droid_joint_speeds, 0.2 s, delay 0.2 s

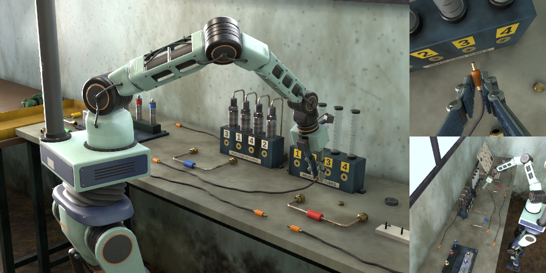R joints 58 60 46 90 -47 29 -9, 629 -231 65, 40 8 -91, 20 -98 0, 13. Torso joints 431. Base. Camera -597 -1366 700, 54 78 -30, 82 -57 1

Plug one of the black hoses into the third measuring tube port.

[-0.10, 0.07, -0.15, -0.01, -0.07, -0.14, 0.06, 1.00, 0.000, 0.000, 0.000, 0.00]
